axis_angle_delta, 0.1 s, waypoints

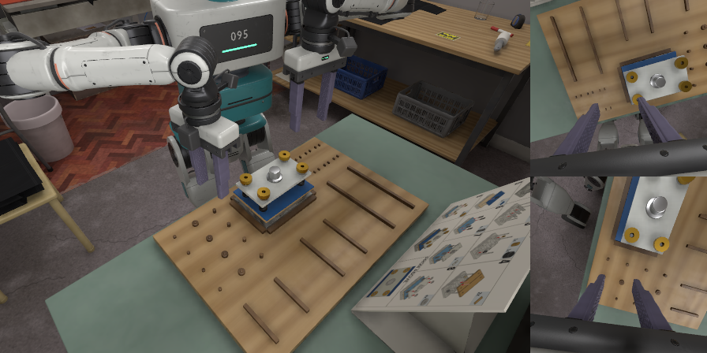R 441 -221 153, 0 0 -100, 94 34 0, 50. L 414 36 212, 1 0 -100, 8 -100 0, 70. Base. Camera 890 -369 619, -62 38 -69, 51 86 1

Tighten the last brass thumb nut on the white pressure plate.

right position: 0.0 0.1 0.0; rotation: 0.12 -0.61 -0.78 0.5
left position: -2.1 1.9 0.6; rotation: 0.02 0.05 1.00 9.9
base: 0.0 0.0 0.0
